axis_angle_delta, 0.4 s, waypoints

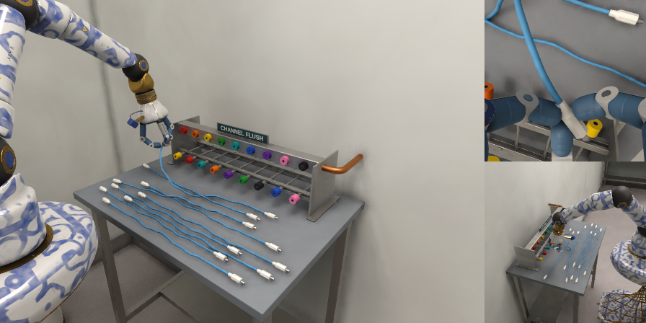R 559 160 129, 17 -16 -97, 27 96 -11, 10, tips 0 -12 131, 14 7 133, -11 3 131. Base. Camera -45 -648 511, 71 58 -41, 63 -78 0

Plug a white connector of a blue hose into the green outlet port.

position: 1.3 -5.4 1.0; rotation: -0.01 -0.39 -0.92 17.4; gripper: 0.0; thumb: 0.0 0.2 -0.2; index: -1.0 -0.5 -0.6; middle: 0.6 0.0 -0.4
base: 0.0 0.0 0.0
